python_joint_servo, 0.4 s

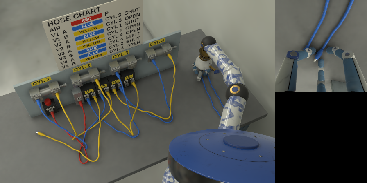R joints -127 -76 -111 51 -66 83 -81, 607 -303 14, 1 0 -100, 25 97 0, 35, tips 0 -26 146, 22 13 146, -22 13 146. Torso joints 507. Base. Camera -217 440 1387, 52 -23 -82, -42 -91 -1
arm.servo_j([-2.223, -1.324, -1.929, 0.896, -1.151, 1.450, -1.415])
arm.gripper.move(0.035)
arm.move_thumb(0.000, -0.026, 0.146)
arm.move_index(0.022, 0.013, 0.146)
arm.move_middle(-0.022, 0.013, 0.146)
torso.move(0.507)
base.move(0.000, 0.000, 0.000)

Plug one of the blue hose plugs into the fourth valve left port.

arm.servo_j([-2.227, -1.331, -1.933, 0.891, -1.153, 1.448, -1.418])
arm.gripper.move(0.026)
arm.move_thumb(0.000, -0.020, 0.146)
arm.move_index(0.019, 0.011, 0.146)
arm.move_middle(-0.017, 0.010, 0.146)
